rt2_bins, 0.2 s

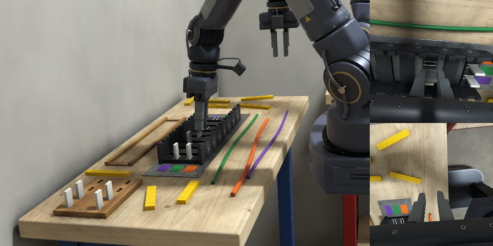R 297 -361 172, 0 0 -100, -100 2 0, 20. L 435 65 65, 12 5 -99, 0 100 5, 19. Base. Camera 42 1360 421, 31 -92 -25, -95 -30 -8

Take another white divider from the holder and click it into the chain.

0 128 128 128 128 128 128 208 126 128 119 128 128 128 255 128 128 128
